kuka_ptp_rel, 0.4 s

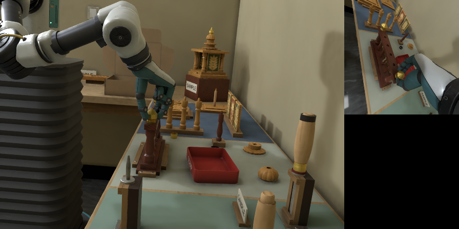R joints 31 50 83 76 -89 -46, 499 -463 931, 0 0 -100, 70 72 0, 20, tips 15 30 124, 24 65 125, 6 65 124, -10 43 56, -22 42 51. Torso joints 336. Base. Camera 568 -1233 1117, -2 97 -23, 100 4 7

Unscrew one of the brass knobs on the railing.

PTP_REL {A1 12.93, A2 -6.44, A3 -15.78, A4 -4.70, A5 -16.15, A6 -24.42}
GRIP(22.2)
SET_thumb({thumb_x -0.8, thumb_y -16.3, thumb_z 4.3})
SET_index({index_x 1.2, index_y 9.2, index_z 2.1})
SET_middle({middle_x 0.1, middle_y 8.2, middle_z 2.2})
